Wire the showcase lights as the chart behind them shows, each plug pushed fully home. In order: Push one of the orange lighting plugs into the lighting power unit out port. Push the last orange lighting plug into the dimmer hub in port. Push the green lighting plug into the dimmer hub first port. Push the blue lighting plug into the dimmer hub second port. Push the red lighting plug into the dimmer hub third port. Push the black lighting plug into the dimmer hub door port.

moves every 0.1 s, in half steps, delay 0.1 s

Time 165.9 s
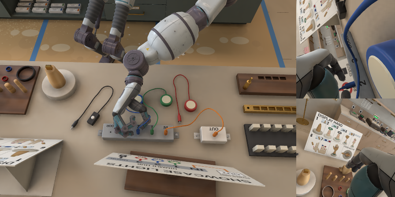C561 R384626404500600500458500409119t521486652i530630654m506630655e290587474 L490693319550531419584507554014t524466634i526419635m509446592e572638443

L478490538505500503500t500505499
L472484549523500513500
L470480548539498525500
L478476538536486537500
L487476527528472544500
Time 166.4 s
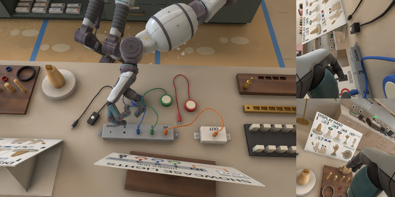C561 R384626404500600500458500409119t521486652i530630654m506630655e290587474 L484690330546552428582507557020t524471633i525414635m509446592e574640446

L499478518522464545500
L505480515520460546500t500499501
L514480512516456544500
L518482513514454543500
L523488513513454542500t500499500
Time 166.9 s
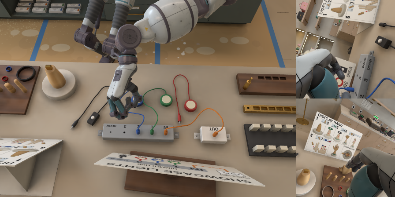C561 R384626404500600500458500409119t521486652i530630654m506630655e290587474 L485686336538581456550522584020t524470633i525414635m509446592e573639446

L525490512511452541500
L530494513509450540500
L531498513506450538500
L532502512504450537500
L534504513503448534500e505502507
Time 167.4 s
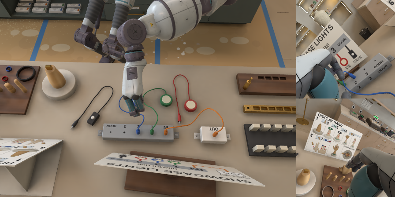C561 R384626404500600500458500409119t521486652i530630654m506630655e290587474 L492685340518595477498524597019t524470633i525414635m509446592e574640448

L537508512502448533500e505500507
L537514512500448532500e505502507
L540520511499446530500
L543522509497446529500
L547526506496446528500
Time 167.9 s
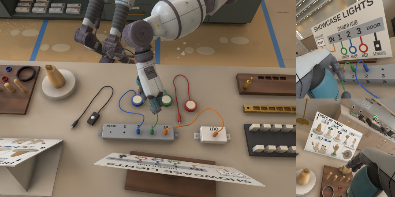C561 R384626404500600500458500409119t521486652i530630654m506630655e290587474 L501688343497598481445515582019t524470633i525414635m509446592e576642451

L550532506495444525500
L555534501491446523500
L560538495491448520500
L561536491492458514500
L554528490495470509500
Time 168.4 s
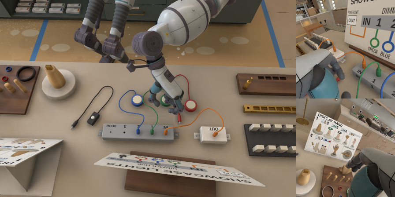C561 R384626404500600500458500409119t521486652i530630654m506630655e290587474 L515697343487594470411502545019t524470633i525414635m509446592e578646455

L544520491497482505500
L532512493
L516506496
hold
L500500500
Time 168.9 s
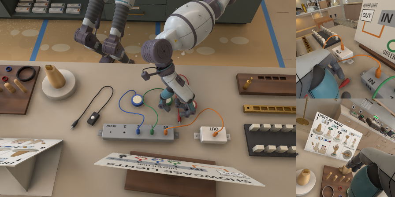C561 R384626404500600500458500409119t521486652i530630654m506630655e290587474 L524701341487593467406500535019t524470633i525414635m509446592e579648458

hold
L502502501e502492501
L512508495
L524516491
L525518489
L520520493
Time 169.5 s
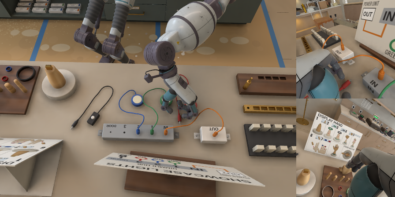C561 R384626404500600500458500409119t521486652i530630654m506630655e290587474 L527703340488593467406500535019t524470633i525414635m509446592e579648459

L509520496
L503518499
L500514500
L500510500
L500506500
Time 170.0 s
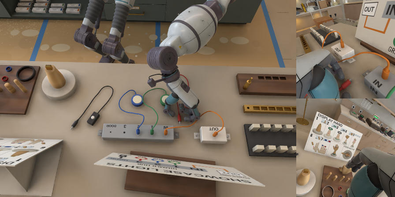C561 R384626404500600500458500409119t521486652i530630654m506630655e290587474 L529707339487593467406500535019t524470633i525414635m509446592e579648459

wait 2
Lt500498500i500503500
Lt500496500i501505500
hold
Lt500496500i501505500
Li500505500
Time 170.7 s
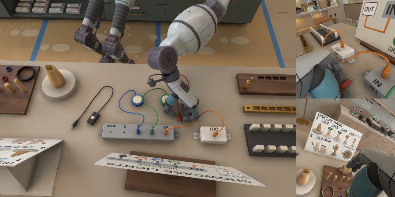C561 R384626404500600500458500409119t521486652i530630654m506630655e290587474 L529707339487593467406500535014t525467633i526419635m509446592e579648459

Li500505500
Lt499498500i500505500
Lt499497500i500505500
Lt499496500i500505500
Li501505500
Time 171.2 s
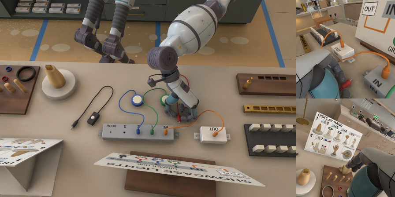C561 R384626404500600500458500409119t521486652i530630654m506630655e290587474 L529708339487593467406500535006t525463632i527427635m509446592e579648459

Lt500496501i501505500
Lt500500501i500501500
Lt500497499i500503498m500500498
Lt500493497i501507496m500501496
Lt501491496i502508495
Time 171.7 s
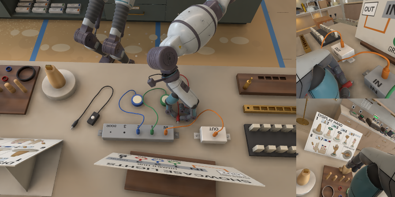C561 R384626404500600500458500409119t521486652i530630654m506630655e290587474 L529708339487593467406500535002t525460632i527431635m509446591e579648459

Lt501490497i502509496m500500496
Lm500500496
Lm500500496
Lt501491497m500500496
L501498498t502487495i502512494m500500496
